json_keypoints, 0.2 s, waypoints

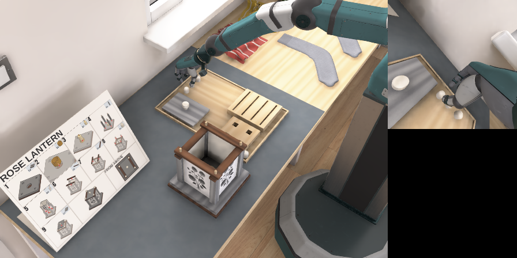R 231 -715 60, 0 0 -100, 21 -98 0, 15, tips 15 26 124, 15 68 125, 7 43 75. Base. Camera 1123 52 1197, -49 -40 -77, -63 78 -1
{"arm": {"points": [231.2, -715.2, 179.9, 227.4, -697.7, 60.0, 234.8, -732.1, 59.9], "thumb": [14.9, 25.6, 124.0], "index": [15.4, 68.1, 125.2], "middle": [6.5, 43.3, 74.6]}, "base": [0.0, 0.0, 0.000]}

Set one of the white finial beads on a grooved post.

{"arm": {"points": [232.0, -714.7, 170.8, 228.2, -697.1, 50.8, 235.7, -731.4, 50.7], "thumb": [15.0, 25.5, 124.0], "index": [14.5, 67.8, 125.2], "middle": [6.5, 43.4, 74.8]}}
